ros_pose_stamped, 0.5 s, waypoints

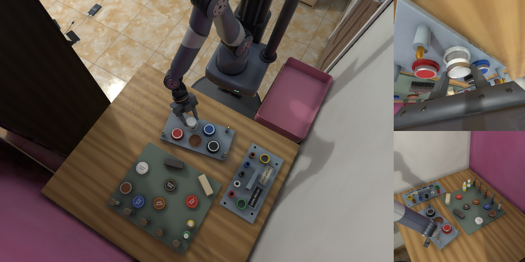R 442 -38 66, 28 48 -83, -87 50 0, 48. Base. Camera 824 168 1116, -31 -14 -94, -44 90 1
pose: {position: {x: 0.4415, y: -0.0383, z: 0.0663}, orientation: {x: -0.480, y: 0.828, z: 0.144, w: 0.253}}
gripper: {position: 0.0483}
base: {forward: 0.0000, left: 0.0000, turn_left: 0.000}

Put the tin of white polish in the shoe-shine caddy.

pose: {position: {x: 0.4403, y: -0.0395, z: 0.0621}, orientation: {x: -0.480, y: 0.828, z: 0.143, w: 0.252}}
gripper: {position: 0.0384}
base: {forward: -0.0001, left: -0.0001, turn_left: 0.000}
